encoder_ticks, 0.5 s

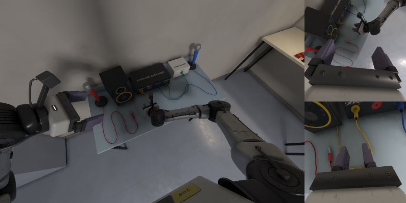R joints 41 35 -78 116 -2 -79 -100, 489 -110 105, 76 2 -64, 3 -100 -1, 34. L joints 59 42 -34 133 -94 82 6, 413 111 442, 27 -69 -67, -95 -31 -6, 94. Torso joints 396. Camera 217 -25 744, 41 -17 -90, -39 -92 0
2511,2447,1166,3369,2029,1153,905,34,2724,2530,1657,3566,979,2983,2113,94,396

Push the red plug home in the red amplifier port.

2475,2288,1108,3348,1939,1031,921,34,2724,2530,1657,3566,979,2983,2114,94,396
